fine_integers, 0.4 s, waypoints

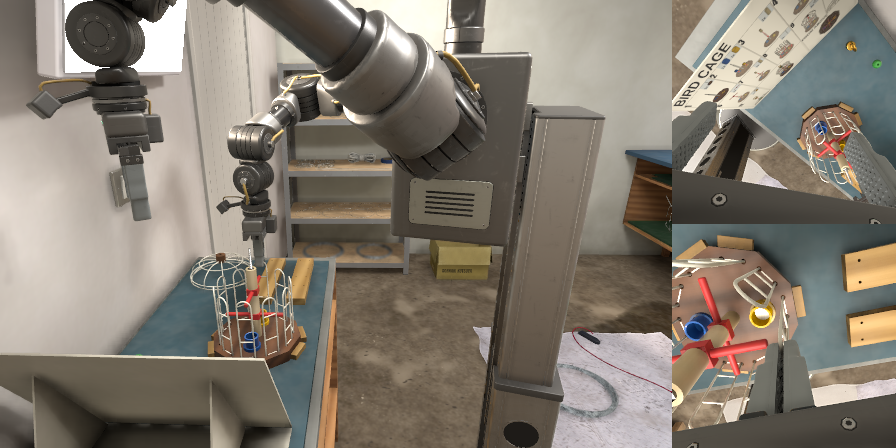R 489 -44 1015, 0 1 -100, 28 -96 -1, 3. L 460 340 1285, 0 0 -100, 72 -70 0, 110. Base. Camera 22 800 1451, 29 -90 -34, -95 -30 -1
48856,-4392,101544,-30974,-4424,-79,254,46028,34032,128482,28906,12245,31,11000,0,0,0

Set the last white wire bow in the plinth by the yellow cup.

48879,-4362,99984,-30866,-4844,-86,0,46031,34035,128478,28905,12245,30,11000,-6,0,-2
